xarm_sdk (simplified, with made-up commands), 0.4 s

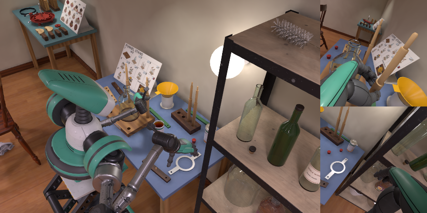R 297 -360 1123, 0 0 -100, 100 -1 0, 96, tips 15 -12 123, 21 106 124, 4 106 125, -13 107 122, -28 104 102. L 549 232 944, 83 22 -52, 26 -97 1, 16, tips 14 -32 124, 23 -62 125, 7 -62 125, -10 -42 56, -22 -42 51. Base. Camera -221 -877 2045, 47 59 -66, 79 -62 1
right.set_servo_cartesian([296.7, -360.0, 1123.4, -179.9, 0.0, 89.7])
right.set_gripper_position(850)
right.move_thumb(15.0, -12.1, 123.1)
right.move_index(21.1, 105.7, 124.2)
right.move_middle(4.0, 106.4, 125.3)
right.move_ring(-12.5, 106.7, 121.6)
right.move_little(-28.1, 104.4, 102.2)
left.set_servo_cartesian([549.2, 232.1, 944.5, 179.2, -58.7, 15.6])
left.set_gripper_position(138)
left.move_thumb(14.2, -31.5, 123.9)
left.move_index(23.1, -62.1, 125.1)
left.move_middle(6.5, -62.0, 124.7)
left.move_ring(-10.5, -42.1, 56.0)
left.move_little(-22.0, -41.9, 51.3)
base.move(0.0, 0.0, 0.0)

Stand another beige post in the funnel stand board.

right.set_servo_cartesian([296.6, -360.0, 1123.5, -179.9, 0.0, 89.7])
right.move_thumb(14.9, -12.0, 123.1)
right.move_index(21.1, 105.6, 124.3)
right.move_ring(-12.6, 106.7, 121.6)
left.set_servo_cartesian([549.5, 235.3, 934.5, 178.2, -58.0, 16.4])
left.set_gripper_position(4)
left.move_thumb(17.0, -50.0, 117.7)
left.move_index(21.6, -51.4, 121.3)
left.move_middle(5.8, -53.0, 120.7)
left.move_ring(-10.7, -42.4, 55.7)
left.move_little(-21.3, -41.0, 52.0)
base.move(0.1, -0.2, 0.0)
